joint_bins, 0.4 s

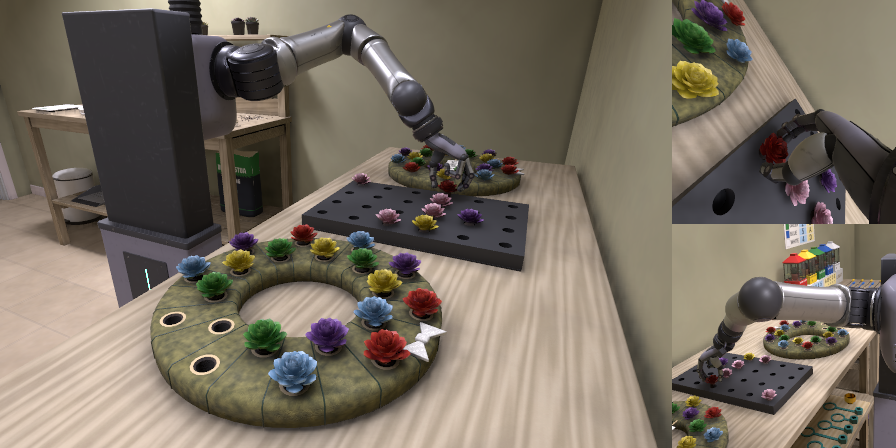R joints 110 18 -76 122 124 -47 -77, 170 -571 917, 0 0 -100, 12 -99 0, 41, tips 13 12 104, 20 66 105, 5 65 105, -8 34 53. Torso joints 767. Base. Camera -698 -695 1177, 84 38 -39, 41 -91 1

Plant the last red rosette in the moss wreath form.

150 134 85 129 82 120 152 77 128 128 128 128 128 128 128 128 128 128 128 127 128 128 128 128
